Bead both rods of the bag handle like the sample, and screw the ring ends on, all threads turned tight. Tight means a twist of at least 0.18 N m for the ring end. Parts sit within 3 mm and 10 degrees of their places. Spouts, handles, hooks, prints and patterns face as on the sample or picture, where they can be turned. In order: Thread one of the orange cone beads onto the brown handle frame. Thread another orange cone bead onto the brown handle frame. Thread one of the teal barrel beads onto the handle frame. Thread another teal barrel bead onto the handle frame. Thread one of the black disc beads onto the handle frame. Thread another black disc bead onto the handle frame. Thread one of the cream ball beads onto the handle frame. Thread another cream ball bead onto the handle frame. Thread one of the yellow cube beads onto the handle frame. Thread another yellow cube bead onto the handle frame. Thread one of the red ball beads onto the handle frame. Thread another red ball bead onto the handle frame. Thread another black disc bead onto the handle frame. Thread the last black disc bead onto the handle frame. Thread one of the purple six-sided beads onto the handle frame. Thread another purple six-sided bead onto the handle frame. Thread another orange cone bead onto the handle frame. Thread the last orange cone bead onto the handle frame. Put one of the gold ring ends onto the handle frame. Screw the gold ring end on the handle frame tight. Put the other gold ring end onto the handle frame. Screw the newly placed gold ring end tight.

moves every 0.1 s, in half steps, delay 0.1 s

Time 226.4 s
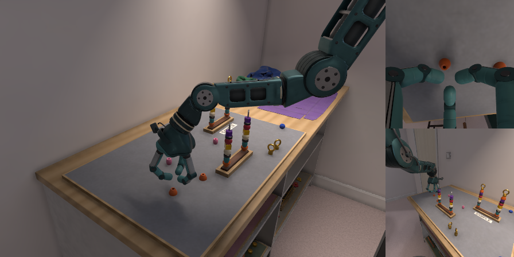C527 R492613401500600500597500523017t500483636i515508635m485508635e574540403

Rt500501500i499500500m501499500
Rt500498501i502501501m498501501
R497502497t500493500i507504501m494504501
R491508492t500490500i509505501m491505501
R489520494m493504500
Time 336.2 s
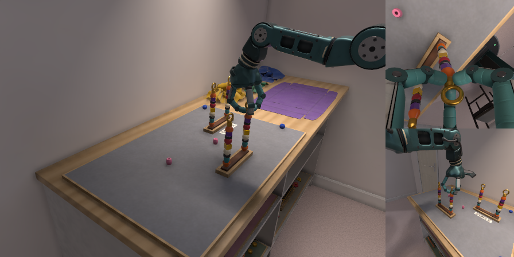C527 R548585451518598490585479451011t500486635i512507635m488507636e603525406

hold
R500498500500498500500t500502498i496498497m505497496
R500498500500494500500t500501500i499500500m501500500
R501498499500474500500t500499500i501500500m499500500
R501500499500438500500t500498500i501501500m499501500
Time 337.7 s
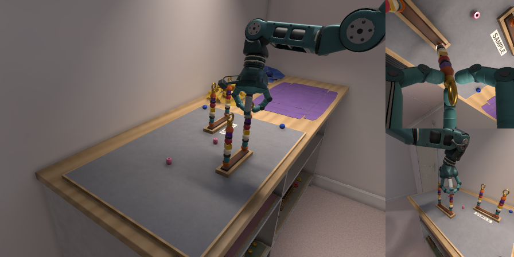C527 R548585452502598521510478597019t500482636i515509636m485509636e597515414

R500500500500388500500
R499500499500388500500
R499498499499388499500
R499498499499388499500i501500500
R499500499500388500500
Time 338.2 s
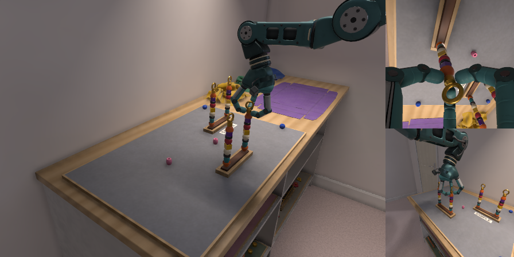C527 R547585451484598513423479560019t500482636i515509636m484509636e593511414

R499500499500388500500
R499500499500386500500
R500500500501386499500
R500500500501388499500
R500500497500390500500
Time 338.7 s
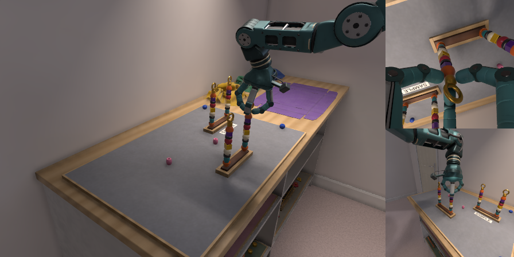C527 R547585451480598493408479467020t500482636i516509636m484509636e594515410

R500502497500388500500
R501502499500388500500
R500500500500388500500
R500500500500388500500
R501500499503408500500
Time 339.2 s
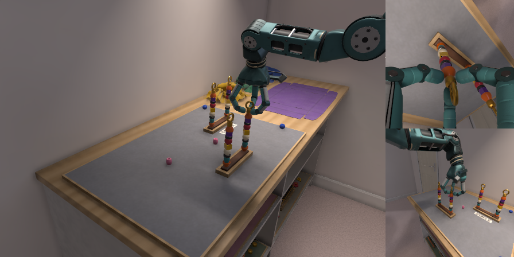C527 R547585450496598479479479405020t500482636i516509636m484509636e599521407

R503500500503450500500
hold
R500500500
hold
Rt500505500i496498500m504498500
hold
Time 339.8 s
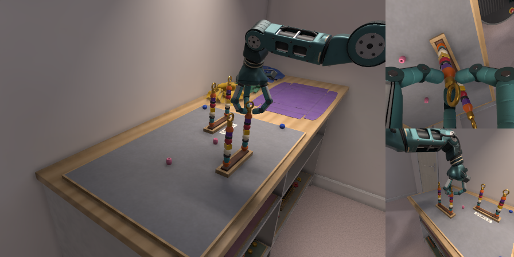C527 R547585451500598480500480402020t500482636i516509636m484509636e600523406

Rm504497500
Rt500504500i501500500m500500499
Rt500501499i497498498m503498497
Rt500503497i493496495m507496494
Rt500505496i489494493m511494493
Rt500505496i491495494
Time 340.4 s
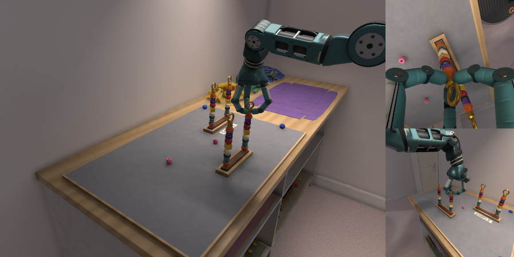C527 R547585451500598480500480402013t500487636i513508636m487508636e600523406

R500498500500520500500t500503498i494497496m506497496
R500498500499562501500
R500498500499596501500
R500498500500610500500
R500498500500612500500i493496496m507496496
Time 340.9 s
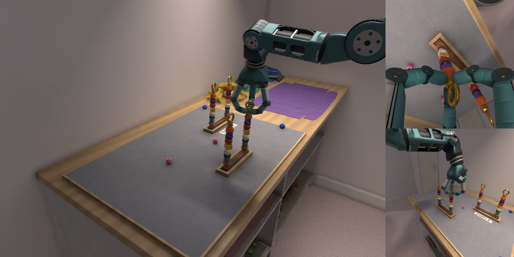C527 R547586450490598481455479413011t500487635i512507636m487507636e598520407

R500498500500614500500t500504497i493496495m508496495
R500500500499612499500t500505497i492495494m509495494
R500500500499612499500
R500498503500612500500
R501498501500612500500
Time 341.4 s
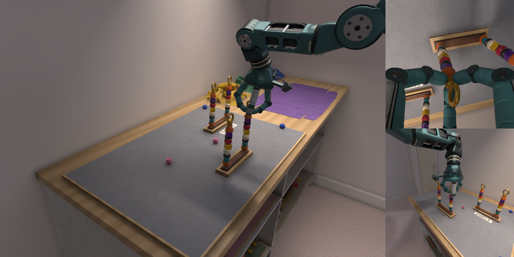C527 R547586451479598498403479492011t500487635i512507636m488507636e593513412

R501498501500612500500
R501498501500612500500
R501498501500612500500
R501498501500614500500
R501498501499614501500
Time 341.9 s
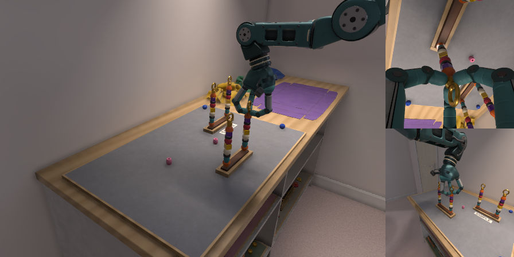C527 R547586451486598516433479571011t500487635i513507636m488507636e593511414

R501500501500612503500
R501500501501612501500
R501498501500614500500
R501498501500612500500
R501500501501612501500
